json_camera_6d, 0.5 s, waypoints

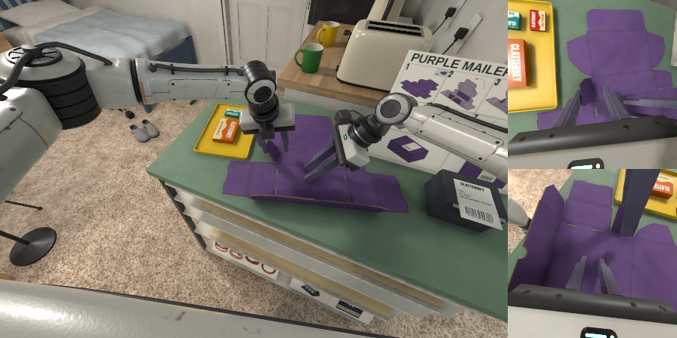R 165 7 601, -48 50 72, 9 -79 60, 29. L 66 -66 621, 23 38 89, 97 -4 -24, 52. Base. Head 8 52. Camera 496, 0 -62 -79
{"right": {"position": [0.165, 0.007, 0.601], "rotation": [-0.871, -0.354, -0.340, 0.086, -0.792, 0.604], "gripper": 0.029}, "left": {"position": [0.066, -0.066, 0.621], "rotation": [0.052, -0.922, 0.384, 0.971, -0.044, -0.236], "gripper": 0.052}, "base": [0.000, 0.000, 0.000], "head": [0.131, 0.908]}

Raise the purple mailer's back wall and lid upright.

{"right": {"position": [0.166, 0.024, 0.613], "rotation": [-0.880, -0.344, -0.328, 0.080, -0.788, 0.610], "gripper": 0.030}, "left": {"position": [0.074, -0.068, 0.618], "rotation": [0.109, -0.911, 0.398, 0.994, 0.086, -0.073], "gripper": 0.014}, "base": [0.000, 0.000, 0.001], "head": [0.132, 0.908]}
